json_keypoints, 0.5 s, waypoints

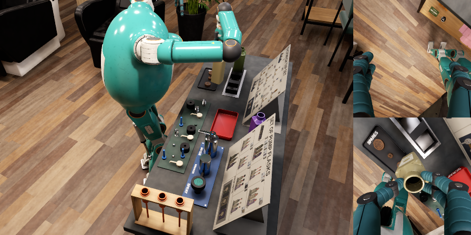R 395 -48 1034, 1 -3 -100, 36 -93 3, 26, tips 0 -21 145, 12 22 146, -12 23 146. L 268 429 1086, -1 0 -100, 0 -100 0, 126, tips 0 75 145, 12 -74 147, -12 -74 147. Base. Camera -79 -1364 1866, 13 72 -69, 98 -18 0
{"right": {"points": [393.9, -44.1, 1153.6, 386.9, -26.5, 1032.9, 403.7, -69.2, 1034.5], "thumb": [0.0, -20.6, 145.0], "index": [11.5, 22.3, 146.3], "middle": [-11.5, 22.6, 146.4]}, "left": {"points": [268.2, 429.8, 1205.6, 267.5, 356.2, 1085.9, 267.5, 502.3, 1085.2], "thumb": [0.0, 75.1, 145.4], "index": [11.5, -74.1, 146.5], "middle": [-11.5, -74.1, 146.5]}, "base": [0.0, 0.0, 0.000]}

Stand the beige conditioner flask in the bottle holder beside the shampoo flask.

{"right": {"points": [434.8, -32.9, 1153.6, 424.8, -26.7, 1033.1, 451.6, -43.9, 1034.2], "thumb": [0.0, -3.2, 138.5], "index": [11.5, 9.0, 142.2], "middle": [-11.5, 6.8, 141.4]}, "left": {"points": [268.3, 429.9, 1206.6, 268.4, 356.8, 1086.6, 268.4, 502.9, 1086.5]}, "base": [0.2, 0.2, 0.000]}
